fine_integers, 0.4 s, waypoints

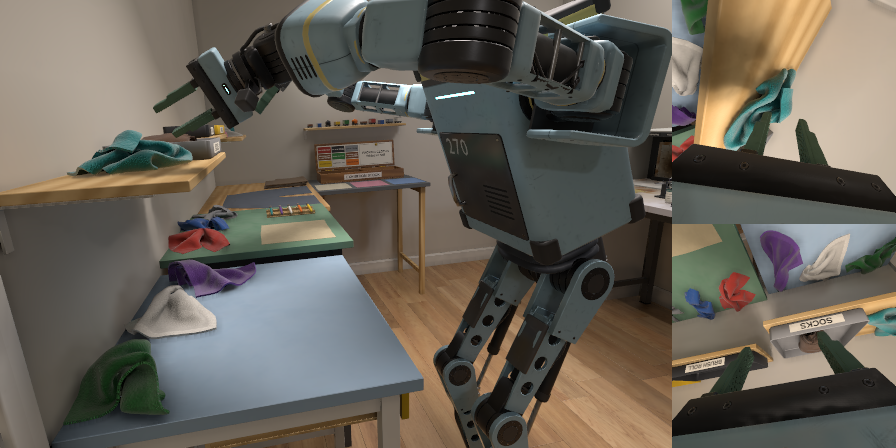R 556 -238 1208, 66 -1 -75, 1 100 -1, 89. L 704 121 1182, 89 -15 -43, 45 25 86, 35. Base. Camera 570 818 1162, -18 -95 -25, -98 19 -5
55620,-23759,120791,23,24220,-126,8939,70384,12104,118204,13522,15822,6785,3534,0,0,0

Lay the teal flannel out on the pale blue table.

55620,-23762,120794,22,24219,-123,8939,77404,11470,116152,13525,15818,6786,3534,-5,5,0
